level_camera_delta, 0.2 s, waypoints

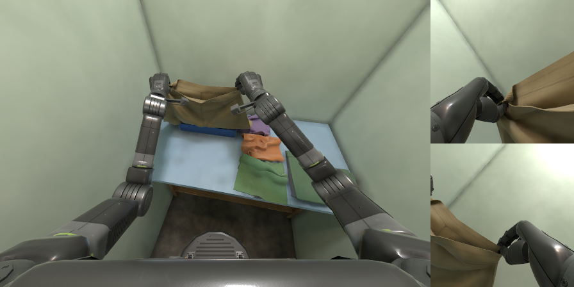R 99 314 570, -20 62 76, -15 -79 60, 0, tips 10 50 120, 21 52 124, 4 58 127, -12 50 122, -28 51 109. L -217 345 632, -8 62 78, 6 79 -62, 0, tips 13 -44 122, 17 -59 126, 3 -55 125, -13 -50 122, -27 -52 109. Base. Head 0 50. Camera 667, 0 77 64, 100 0 0

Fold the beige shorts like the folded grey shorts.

R497504480497500500500t509521489i498485493m501488493r500500500l500500500 L496504481498500500500t505474486i503521491m501508496r500500500l500499500 B500500500 E500500
